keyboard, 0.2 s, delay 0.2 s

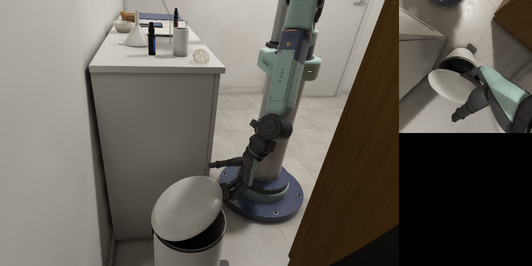R 95 527 629, -89 44 -7, 44 90 3, 96, tips 15 -12 123, 21 107 124, 4 106 125, -13 107 122, -28 104 102. Camera 1034, 3 50 86, 100 -7 0

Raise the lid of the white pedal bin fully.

> a31 r32 s3 j3
